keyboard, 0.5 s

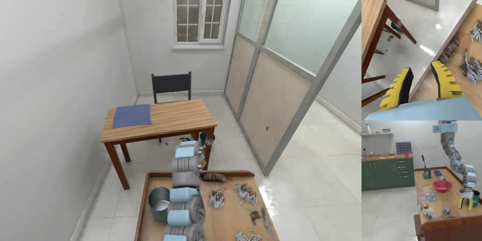R 95 704 536, 25 87 42, 74 10 -66, 46. Base. Camera 1630, 0 62 78, 100 0 0

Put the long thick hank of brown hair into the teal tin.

> d42 f11 i4 e19 j1 x1
